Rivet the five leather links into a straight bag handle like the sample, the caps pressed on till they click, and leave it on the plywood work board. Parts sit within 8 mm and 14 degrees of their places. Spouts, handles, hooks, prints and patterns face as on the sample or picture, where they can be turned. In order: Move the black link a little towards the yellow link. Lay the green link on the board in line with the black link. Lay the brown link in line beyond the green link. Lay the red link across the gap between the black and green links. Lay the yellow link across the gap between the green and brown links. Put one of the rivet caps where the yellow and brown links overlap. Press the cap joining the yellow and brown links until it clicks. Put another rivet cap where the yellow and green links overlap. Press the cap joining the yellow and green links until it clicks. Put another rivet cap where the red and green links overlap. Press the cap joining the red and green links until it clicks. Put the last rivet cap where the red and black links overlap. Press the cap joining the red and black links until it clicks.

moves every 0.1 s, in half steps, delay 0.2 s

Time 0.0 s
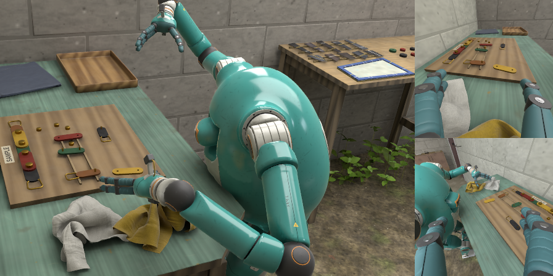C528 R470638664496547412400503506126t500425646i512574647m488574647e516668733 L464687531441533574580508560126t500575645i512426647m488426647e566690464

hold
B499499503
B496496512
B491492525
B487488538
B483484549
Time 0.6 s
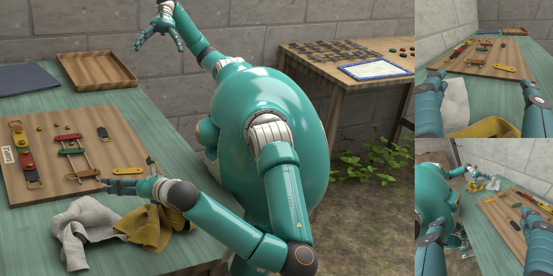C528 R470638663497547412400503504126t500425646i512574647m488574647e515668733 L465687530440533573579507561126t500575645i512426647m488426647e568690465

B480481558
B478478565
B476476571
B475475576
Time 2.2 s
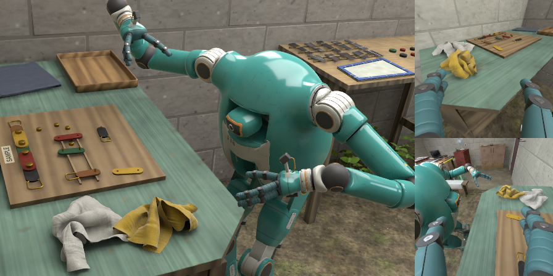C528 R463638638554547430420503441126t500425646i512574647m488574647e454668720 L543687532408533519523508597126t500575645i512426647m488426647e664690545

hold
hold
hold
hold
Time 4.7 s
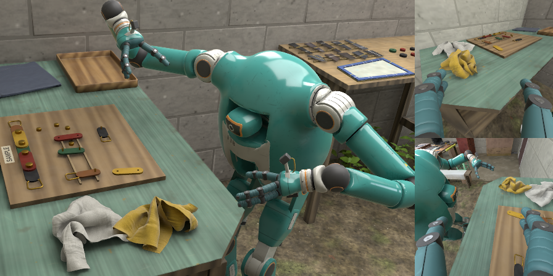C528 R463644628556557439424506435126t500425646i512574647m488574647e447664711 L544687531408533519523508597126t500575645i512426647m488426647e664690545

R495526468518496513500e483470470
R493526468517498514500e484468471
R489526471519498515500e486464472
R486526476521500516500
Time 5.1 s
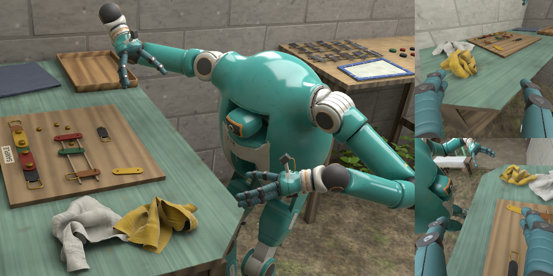C528 R462650619553569451427509432126t500425646i512574647m488574647e443658704 L544687531408533519523508597126t500575645i512426647m488426647e664690545

R481524480520502518500
R478524485520502518500e495458481
R474522490520504518500e497456485
R471520495519506520500e500456488
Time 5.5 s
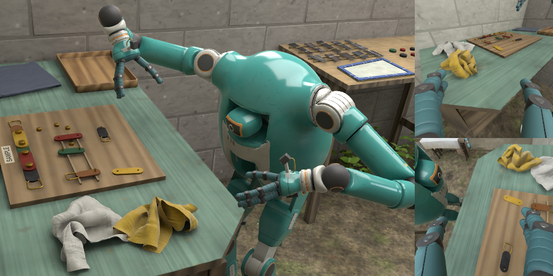C528 R459656614544582463426510433126t500425646i512574647m488574647e440649698 L544687531408533519523508597126t500575645i512426647m488426647e664690545

R468520500517508519500e501464494
R465514505517508519500e502462497
R463512509518510517500e505460498 Le500498500
R462510515516510516500e508464502
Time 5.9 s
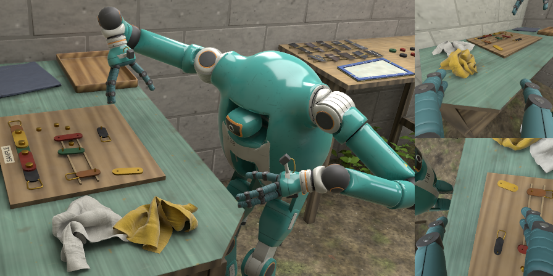C528 R454661613533590473423509436126t500425646i512574647m488574647e440641695 L544687531408533519523507597126t500575645i512426647m488426647e664690545

R462512518516512516500e508470502
R460506521514512515500e509472508
R462506522513512514500e509474508
R465504526512510511500e510478510
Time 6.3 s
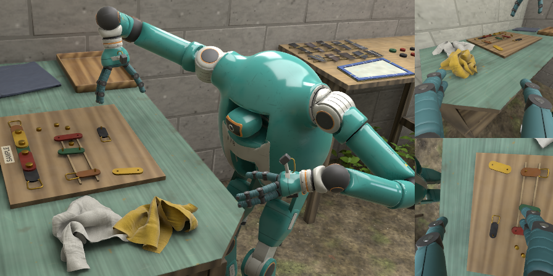C528 R444663616518597484417506444126t500425646i512574647m488574647e442633695 L544687531408533519523508597126t500575645i512426647m488426647e664690545

R466504527510510510500e510480510
R470506524510510510500e508486509
R473500524508510509500e508486509
R477502524508508507500e507490508
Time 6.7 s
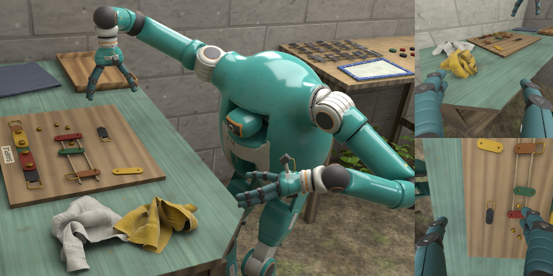C528 R436665622508599492413503452126t500425646i512574647m488574647e444628697 L544687531408533519523507597126t500575645i512426647m488426647e664690545

R481502521506508506500e507492508
R483502518504506505500e506490506
R488504514505504503500
R490500510503504502500
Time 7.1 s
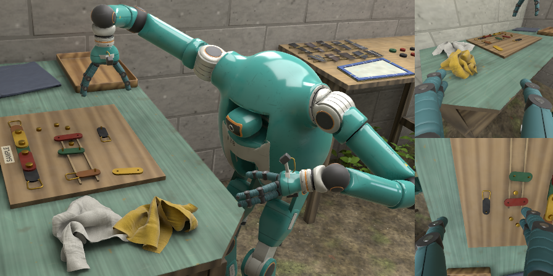C528 R431665627502600497409501458126t500425646i512574647m488574647e445626699 L544687531408533519523508597126t500575645i512426647m488426647e664690545

R494502506
R498500503
hold
hold
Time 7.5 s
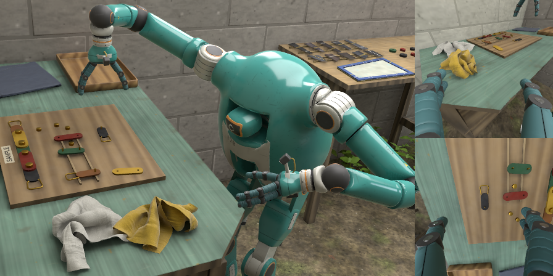C528 R428665629501600500408500460126t500425646i512574647m488574647e446625700 L544687531408533519523508597126t500575645i512426647m488426647e664690545

hold
R498506499t500508500i500492500m500492500
R499512497501502503500t500512500i500488500m500488500
R501524498t500511500i500489500m500489500
R500534500500500500500t500508499i500490499m500490499
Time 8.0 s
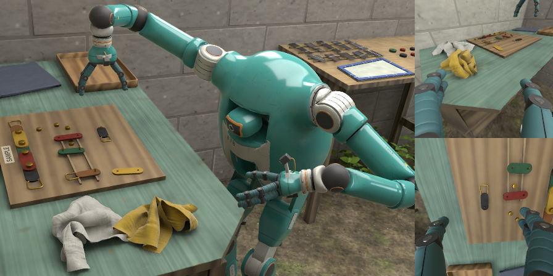C528 R428666629500600500408500460121t500430646i512569647m488569647e446625700 L544687531408533519523508597126t500575645i512426647m488426647e664690545

R499544502t500507500i500489500m500489500
R500550500t500506500i500489500m500489500
R500552500t500506500i500488500m500488500
R500550500t500507499i500489496m500489496
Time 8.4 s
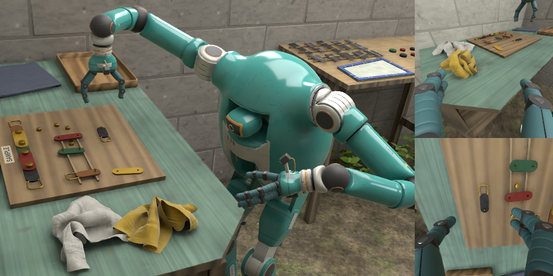C528 R428674629500600500408500461096t500441646i512554647m488554647e446626701 L544687531408533519523508597126t500575645i512426647m488426647e664690545

R500546500t500508499i500489491m500489491
R500540500t500508500i500487485m500487485
R500526500t500509497i500488488m500488488
R500516500t500509493i500489493m500489493
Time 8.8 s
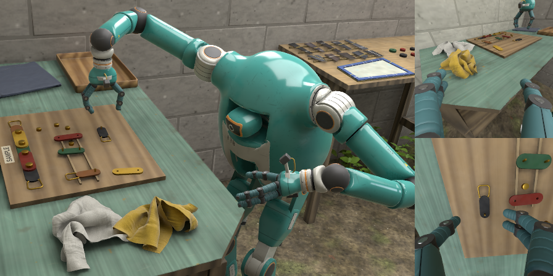C528 R428685629500600500408500460071t500450645i512539641m488539641e446628702 L544687531408533519523508597126t500575645i512426647m488426647e664690545

R500508500t500509490i500497498m500497498
Rt500512487i500495499m500495499
Rt500511491
Rt500508495
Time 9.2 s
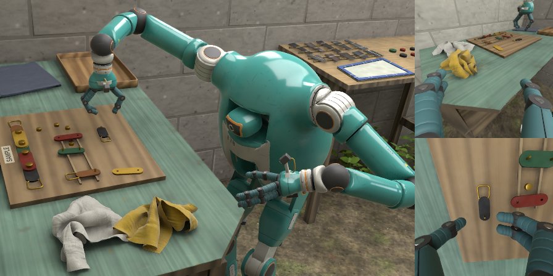C528 R428688629500600500408500460050t500461639i512528631m488528631e446628702 L544687531408533519523508597126t500575645i512426647m488426647e664690545

Rt500503500i500499500m500499500
Rt500498503i500496499m500496499
Rt500502500i500499500m500499500
hold
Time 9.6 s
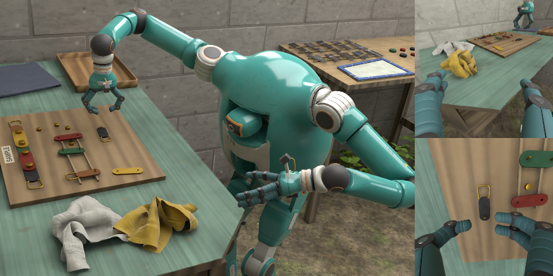C528 R428688629500600500408500460036t500472630i512525631m488525631e446628702 L544687531408533519523508597126t500575645i512426647m488426647e664690545

Ri500502500m500502500
Rt500502499
Ri500501500m500501500
Rt500500499i500501500m500501500
R500510500t500498500i500502500m500502500
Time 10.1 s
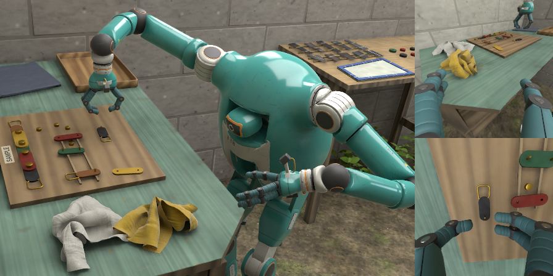C528 R428688629500600500408500460033t500474630i512525630m488525630e446628702 L544687531408533519523508597126t500575645i512426647m488426647e664690545

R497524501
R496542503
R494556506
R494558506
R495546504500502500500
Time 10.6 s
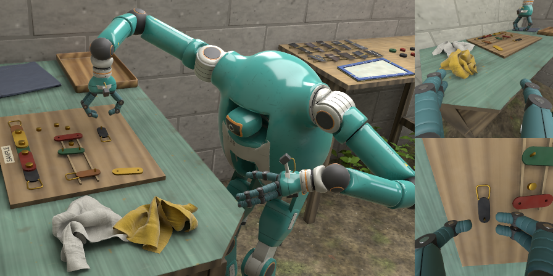C528 R428693630500600500408500460037t500473630i512526630m488526630e446629702 L544687531408533519523508597126t500575645i512426647m488426647e664690545

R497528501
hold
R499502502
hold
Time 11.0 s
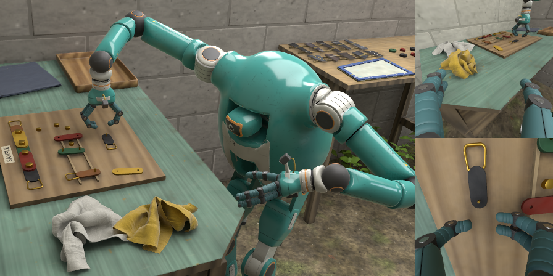C528 R427703630500600500408500461037t500472630i512526630m488526630e445631702 L544687531408533519523508597126t500575645i512426647m488426647e664690545

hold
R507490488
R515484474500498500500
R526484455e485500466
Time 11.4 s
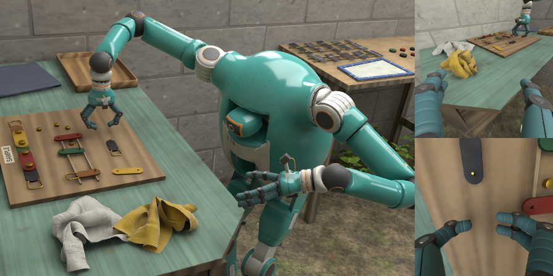C528 R427703631500600500408500461037t500472630i512526630m488526630e445631702 L544687531408533519523508597126t500575645i512426647m488426647e664690545

R535490437500498500500
R540498429
R539508430500498500500
R529512448500496500500
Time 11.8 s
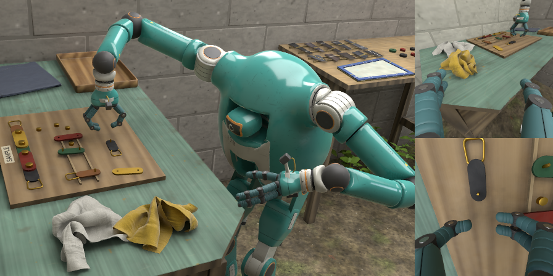C528 R432700622500600500408500460037t500472630i512526630m488526630e442631695 L544687531408533519523508597126t500575645i512426647m488426647e664690545

R519516467
R509512484
hold
hold
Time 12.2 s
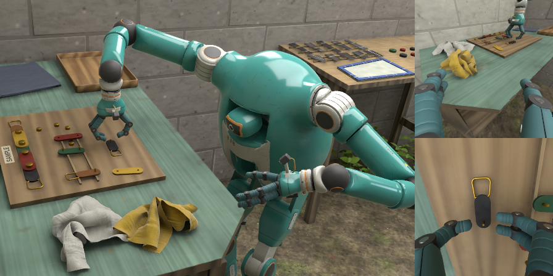C528 R438702611500600500409500458037t500472630i512526630m488526630e438635685 L544687531408533519523508597126t500575645i512426647m488426647e664690545

hold
R501514498
R500528496
R499528497
R498520499
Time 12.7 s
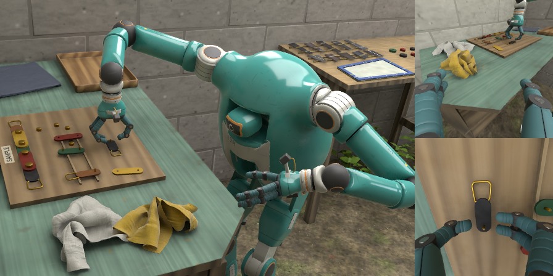C528 R439704609500600500409500458037t500472630i512526630m488526630e438636684 L544687531408533519523508597126t500575645i512426647m488426647e664690545

R500514500
R500512500
R500508500
hold
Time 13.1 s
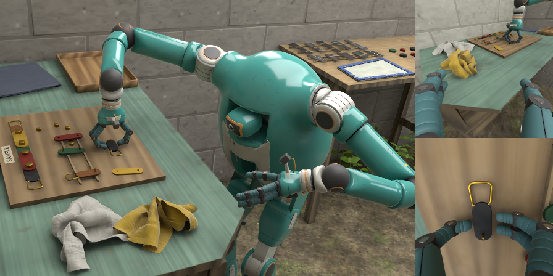C528 R439709609500600500409500458037t500472630i512526630m488526630e437638683 L544687531408533519523508597126t500575645i512426647m488426647e664690545

hold
R500502500t500506500i500496500m500496500
R500498500
Ri500496500m500496500
Ri500496500m500496500
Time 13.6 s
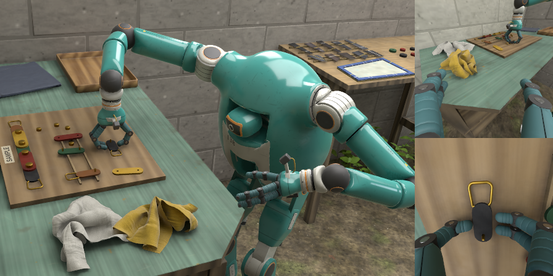C528 R439709609500600500409500458033t500475629i512525630m488525630e437638683 L544687531408533519523508597126t500575645i512426647m488426647e664690545

Rt500497500i500496500m500496500
Rt500498499i500500501m500500501
Rt500501499i500500499m500500499
Ri500499499m500499499
Rt500504499i500497499m500497499
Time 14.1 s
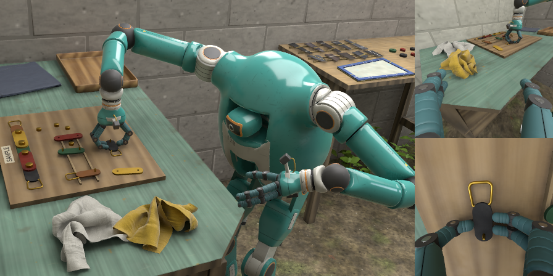C528 R439709609500600500409500458029t500475629i512521631m488521631e437638683 L544687531408533519523508597126t500575645i512426647m488426647e664690545

hold
R500498500
hold
R500498500
R502490501
R502478501t500503499i500497499m500498499
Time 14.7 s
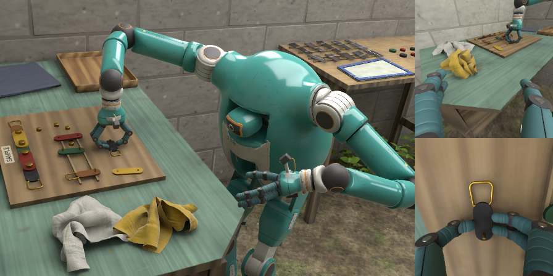C528 R439708609500600500409500458025t500477629i512520630m488520630e437638683 L544687531408533519523508597126t500575645i512426647m488426647e664690545

R502468497500498500500
R503464490500494500500t500504499
R507474479500486500500m500497499
R514492471500480500500e495496468
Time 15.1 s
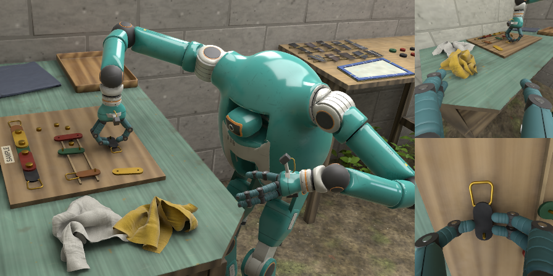C528 R439704609500600500409500458025t500478629i512520630m488520630e437636683 L544687531408533519523508597126t500575645i512426647m488426647e664690545

R512514475500482500500
R507528483500490500500
R504534493500496500500
R501530498
